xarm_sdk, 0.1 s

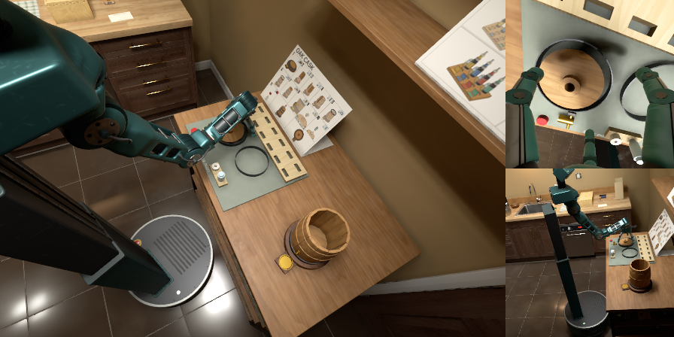R 546 41 79, -2 3 -100, -54 -84 -1, 148, tips 0 -84 152, 73 42 152, -73 42 153. Base. Camera 34 -405 925, 43 26 -86, 68 -72 12
arm.set_servo_cartesian([545.5, 40.7, 78.6, -179.2, 2.1, -32.6])
arm.set_gripper_position(850)
arm.move_thumb(0.0, -84.5, 152.3)
arm.move_index(73.3, 42.3, 152.1)
arm.move_middle(-73.4, 42.4, 152.7)
base.move(0.0, 0.0, 0.0)

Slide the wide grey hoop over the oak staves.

arm.set_servo_cartesian([552.5, 68.6, 69.7, -179.6, 0.4, -29.7])
arm.move_thumb(0.0, -84.4, 152.2)
arm.move_index(73.4, 42.1, 152.1)
arm.move_middle(-73.4, 42.1, 152.8)
base.move(0.1, 0.0, 0.0)
